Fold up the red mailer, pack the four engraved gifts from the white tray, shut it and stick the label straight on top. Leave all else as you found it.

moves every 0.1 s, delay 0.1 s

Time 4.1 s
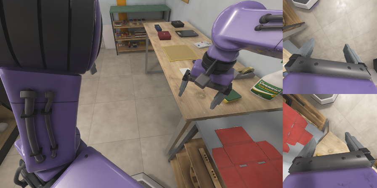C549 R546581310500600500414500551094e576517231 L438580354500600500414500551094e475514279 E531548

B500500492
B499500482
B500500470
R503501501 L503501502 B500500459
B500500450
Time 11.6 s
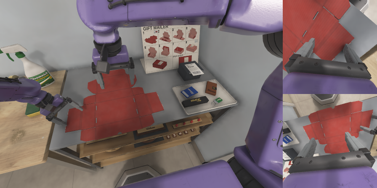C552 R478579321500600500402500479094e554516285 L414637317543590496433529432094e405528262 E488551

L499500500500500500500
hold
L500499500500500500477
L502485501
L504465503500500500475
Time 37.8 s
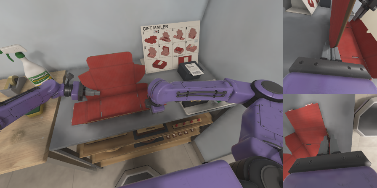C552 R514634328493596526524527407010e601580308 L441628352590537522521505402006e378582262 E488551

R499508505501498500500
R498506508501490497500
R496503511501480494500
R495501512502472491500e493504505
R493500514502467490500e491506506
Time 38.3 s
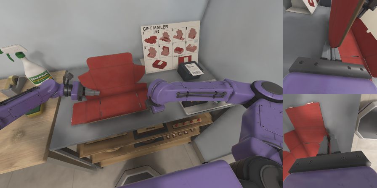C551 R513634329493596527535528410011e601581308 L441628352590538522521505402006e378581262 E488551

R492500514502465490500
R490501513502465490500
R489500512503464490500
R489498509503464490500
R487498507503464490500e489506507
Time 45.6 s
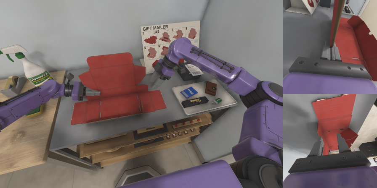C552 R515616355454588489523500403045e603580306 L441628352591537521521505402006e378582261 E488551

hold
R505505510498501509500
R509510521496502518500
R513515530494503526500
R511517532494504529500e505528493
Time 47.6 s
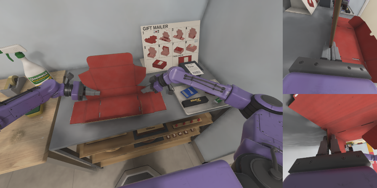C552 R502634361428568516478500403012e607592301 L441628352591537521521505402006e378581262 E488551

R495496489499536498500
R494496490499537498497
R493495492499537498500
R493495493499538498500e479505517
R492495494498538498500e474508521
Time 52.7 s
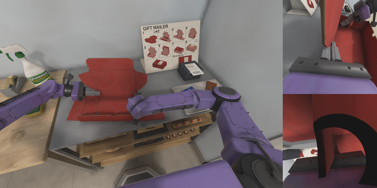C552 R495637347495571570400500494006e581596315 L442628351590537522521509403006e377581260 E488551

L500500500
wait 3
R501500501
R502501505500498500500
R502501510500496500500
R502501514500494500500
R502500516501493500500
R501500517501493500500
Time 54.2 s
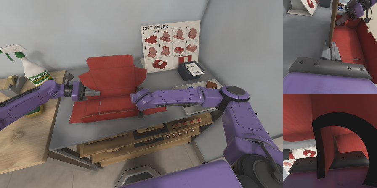C552 R495637355485571569402500479006e586594314 L442628351590537523521509403006e377581260 E488551

hold
hold
hold
R501501501501500500510
R501501501501500500509
hold
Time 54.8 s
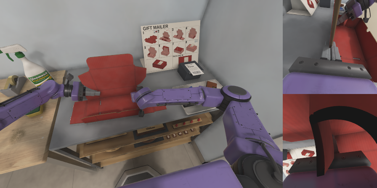C552 R495637356484571568403500478006e587593314 L442628351590537523521509403006e377581260 E488551

hold
hold
R500501501500501500500
R499503502501503500500
R499503503501504500500
R498504504501504500500
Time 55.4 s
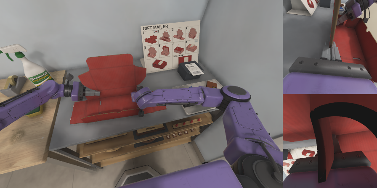C552 R495637357485571569402500479015e587593314 L441628351590537523521509403006e377581260 E488551

Re496506500
hold
hold
hold
hold
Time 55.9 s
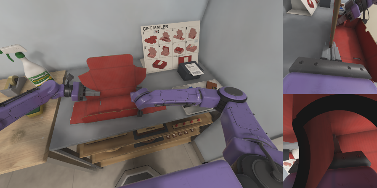C552 R494638357487571570402500482015e585595314 L441628351590537523521509403006e377581260 E488551

R500500500501500500484
hold
hold
hold
R501501501500501500500
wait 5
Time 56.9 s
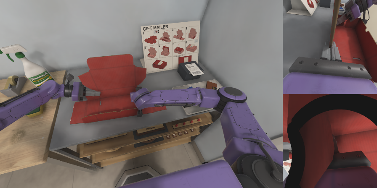C552 R494638357487571570402500482006e585595314 L442628351590537523521509403006e377581260 E488551

L499500500500496500500
R501500501501500500514 L499499501501492500500
L499499501501489500500
R500499500500500501508 L499499501501488500500
R498492496499497503500 L500499501500491500500
R496484492498494507503
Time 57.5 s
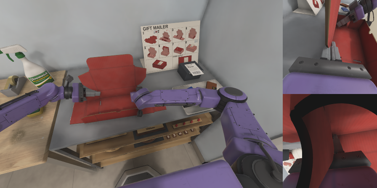C552 R494638357487570570402499482023e585595314 L441628351587537532531509405006e375581257 E488551

R495478488498491509500 L500500500
R495477484498490510500
R498482479499492508500 L500500499501499500500
R501490475
R503497473 L500500500
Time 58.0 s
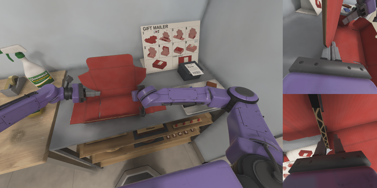C552 R493631352472570566405489472026e591592312 L441628351586537535534508406006e374580255 E488551

R504502473e505504496
R503503480e504505497
R502503488
hold
hold
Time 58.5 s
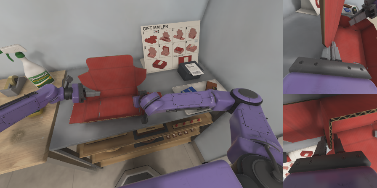C552 R494631344470569566405488471026e594593310 L441628351586537535534509406006e374580255 E488551

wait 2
R500501498
R500501496500501500500
R500502494
R499502493
R499502494500501500500
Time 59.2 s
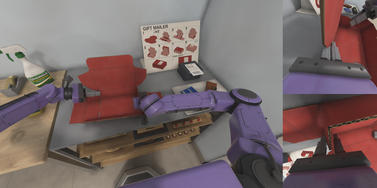C552 R494632343471569566405488471026e594593310 L441628351586537535534509406006e374580255 E488551

hold
R500504499
R500506501
R500507505
R499506509
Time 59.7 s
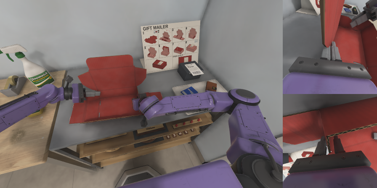C552 R494633342472570566405488472026e593594310 L441628351586537535534509406006e374580255 E488551

R498505513
R498505515
R497506517
R498507517500500500500
R498508517
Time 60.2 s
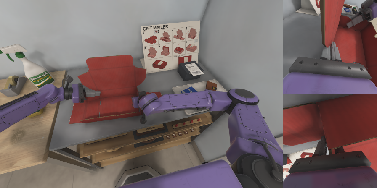C552 R493635347472570566405488472026e593594311 L441628351586537535534509407006e374580255 E488551

R498508515500500500494
R501506512501503497500e492504503
R504504508502507494488e487506505
R506502505502510491500
R507502504503511490500
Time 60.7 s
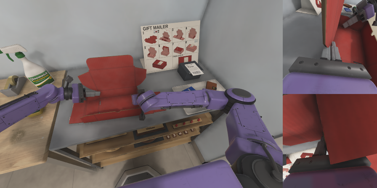C552 R494637351477571567403491476016e591594312 L441628351586537535534509407006e374580255 E488551

R505502503502508492500
R503502502502505495486
hold
hold
hold
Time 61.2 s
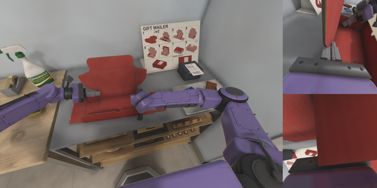C552 R495637352487571569401499483006e586595314 L441628352586537535534509407006e374580255 E488551

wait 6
L500500500500505499509
L500500499500511499524
L499500499500515499500
L496499498500516500488
L478496496500512500500
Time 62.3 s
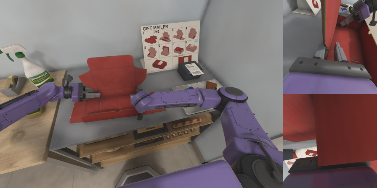C552 R495637352488572569401500484006e585595314 L441628351589537528527509404030e376581258 E488551

L459493493500508500478
L441492490
L434492490502502501500e493501488
L440495493508505504500e496503493
L455499498516511508500
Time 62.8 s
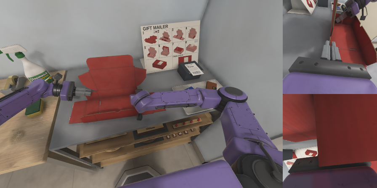C552 R495637352488572569401500483006e585595314 L427626349591537518516509402007e376581259 E488551

L469504503525517513500
L480507506531522516504
L485510508534524518500
L488511510535525518500
L489511511536525518500
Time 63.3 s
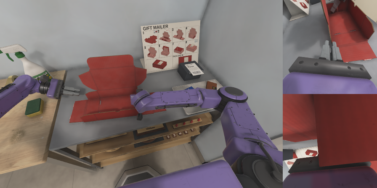C552 R495637352488572569401500484006e586595314 L414627349588546512493539408011e378582262 E488551

L489511511536525518500
L491511512536525519500
L492511512537525519497e504501506
L497511513537525519500e501502503
L501512514536524518500e499504498
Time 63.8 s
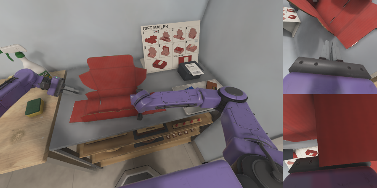C552 R495637352488572569401500484006e585595314 L410631353579561510454569444011e382581267 E488551

L511511515532522516494
L522510515527518514500
L539508515519513510500
L550506514
L543504510
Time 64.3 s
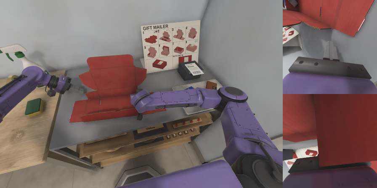C552 R495636352488572569401500484006e586595314 L414635359569571516430571490000e382582267 E488551

L528502504
L514500489502500500500
L508499475503499500500
L506499463505500500500
Re502501499 L507499457506500501500e472498455
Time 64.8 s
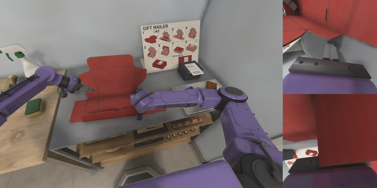C552 R495636352488572569401500484006e585595314 L426636358567572518428569495000e381581266 E488551

L509499456506500502500e474498454
L513498458507500504500e478497456
L520498463508499507500e483493463
L527497469509498511500e488491472
L531498479507496518500e496486489
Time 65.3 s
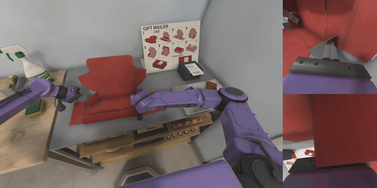C552 R495637352487571569402500482006e586595314 L430635343564572525425566501000e372580250 E488551

L532498489504494524500
L531498498502492528500
R501502502501501500500 L529497504501491531500
L525497511501490532500
L522496518501490532500e539464554
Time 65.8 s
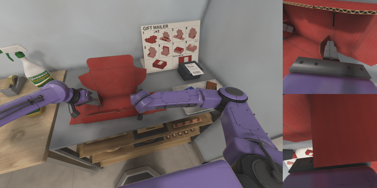C552 R495636352488571569401500483006e586595314 L441635338539586534409542498000e373572252 E488551

L517497528501489531500e547468557
L513497534501490528500e552474555
L508498529501492521500e542483541
L504496516500496512500
L500485495499498503500
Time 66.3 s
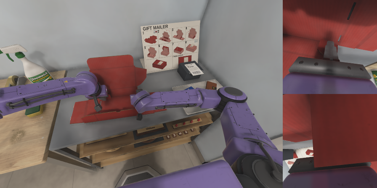C552 R495637352489571569401500484006e585595314 L448634347499593537401505486000e389561272 E488551

L497471477497501497500
L493458466491503488500
L491452464486505482500e469496462
L492462473487505483500
L495477484491504488500
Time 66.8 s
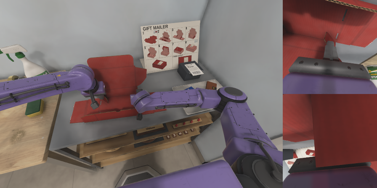C552 R495637352489571569401500484006e585595314 L446624340503595531401508486000e385556266 E488551

hold
hold
L500499500
hold
hold
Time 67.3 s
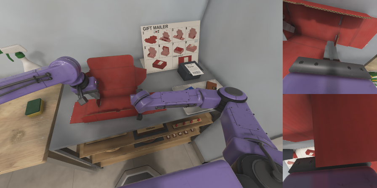C552 R495637352489571569401500484006e585595314 L445618336514596523402517488000e381557261 E488551

L498500486497514504510
L496501472495529507511
L494501460493541511500
L493501454493547512506e492504489
L492500453492549512500e492504489
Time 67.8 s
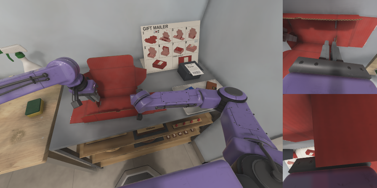C552 R495637352489571569401500484006e585595314 L444618330513598517401512509011e380557260 E488551

L491500453492550512505e492504489
L489503454493550512500e492505488
L487506455494550510504e490507485
L483511456496551507500e485515478
L480516458497551504504e481521471
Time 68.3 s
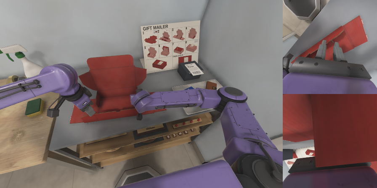C552 R495637352489571569401500484006e585595314 L441618312503600503425501566026e377559255 E488551

L478522462499549502500e480526466
L479530468500545501500
L482543482500532501500
L486553498
L493545513
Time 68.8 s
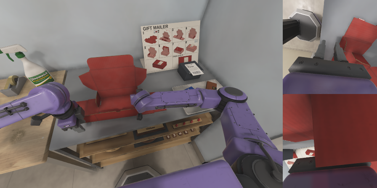C552 R495637352489571569401500484006e585595314 L433627299501600501477500597030e370568243 E488551

L500528523500503500525
L509512527500501500500
L516503527500500500524e512500530
L521501526
L524500524
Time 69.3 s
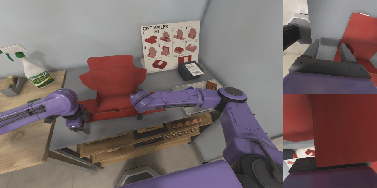C552 R495637352489571569401500484006e585595314 L433638306500600500484501599072e372571250 E488551

L526500522
L527500520501500500491
L528500519
L529500517501500500482
L529500512e519499525
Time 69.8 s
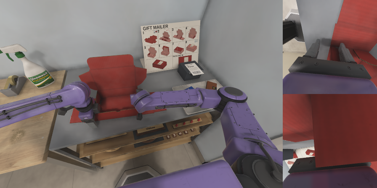C552 R495636352489571569401500484006e585595314 L443638314500600500484500599062e379570262 E488551

L528500505500500500468e517500521
L521500501
hold
hold
L502496501
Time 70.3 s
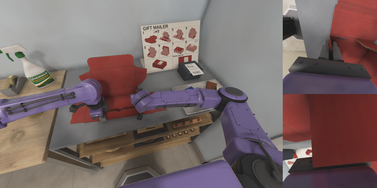C552 R495636352489571569401500484006e585595314 L452638316500600500484500599014e384569269 E488551

L498478502
L495457503500500500540
L492440504500499499540e496473488
L488436503500495497538e494474484
L480451503498485492500e486486477
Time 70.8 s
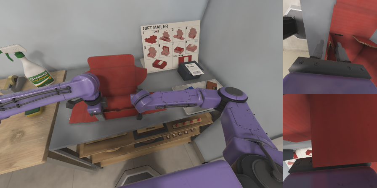C552 R495636352489571569401499484006e585595314 L451629317500600500484500599054e384564268 E488551

L471470504495474486481e478500469
L463486504493465482500
L458494505493461479480
L456497506493459479500
L455498507493459479483
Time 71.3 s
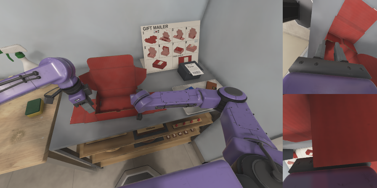C552 R495637352489571569401500484006e585595314 L441617318518598497455511588026e377563256 E488551

L453502510492458479500
L451507513492458479492
L449514518493458478500
L447519522493459478500
L445523524493459479500
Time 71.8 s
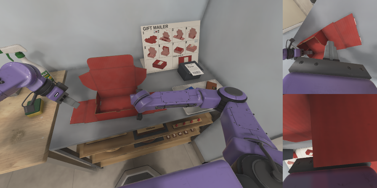C552 R495637352489571569401500484006e585595314 L423618322544589505422536551000e369569241 E488551

L443523526493459479500e495517483
L442524526493458479500e496516486
L445522525494460480500e497515488
L459517519495470485500
L475510511
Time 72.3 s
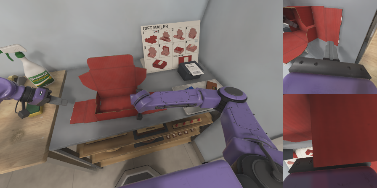C552 R495637352489571569401500484006e585595314 L402626332560576526421562501000e367575234 E488551

hold
hold
hold
hold
R501502500500500504500 L503508500
R501502500500500507500 L504517500500499500500
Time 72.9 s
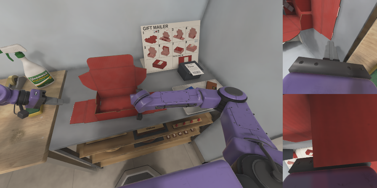C552 R495636352489571569401500484006e585595314 L396629335561572534427567488000e367577233 E488551

R502502500499500510500 L506525500
R502502500499500510500 L508526500
R502502500499500508500 L515520502
R501502500500500505500 L524512503
L531505505
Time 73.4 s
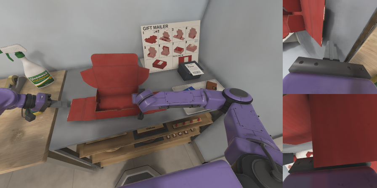C552 R496636352482571568402490484006e590595312 L398636335561572534427567488000e367578234 E488551

L533500505501500499500
R500502500501500499500 L529493505501500493500
R500502500501500496500 L524486505502501485535
R499502500502500494500 L525481504502502479500
R497502500502500494500 L530480505502503477540
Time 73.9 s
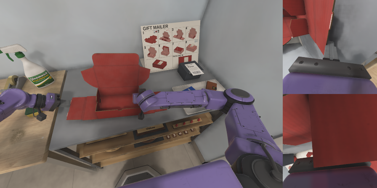C552 R496636352482571568402490484007e590595312 L408636336564568535431571488009e367578236 E488551

R497502500502500495500 L534482507502502478523
R497502500502500496500 L538484507502502481521
R498502500502500496500 L539483508502502486500e503507510
L539482507501502491500
R498502500501499499500 L538480507
